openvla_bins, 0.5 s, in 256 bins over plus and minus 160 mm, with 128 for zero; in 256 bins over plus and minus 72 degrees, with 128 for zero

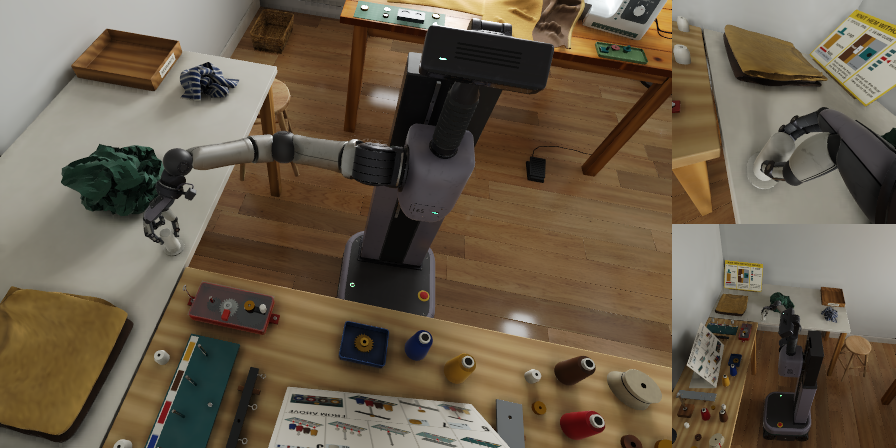R -442 33 1027, 15 82 56, -87 37 -31, 27, tips 13 18 105, 20 57 106, 6 58 105, -8 34 52. Base. Camera 1728, 6 -55 -83

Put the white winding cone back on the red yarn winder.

136 118 101 128 128 128 37 128 128 128 128 128 128 128 128 128 128 128 127 128 128 128
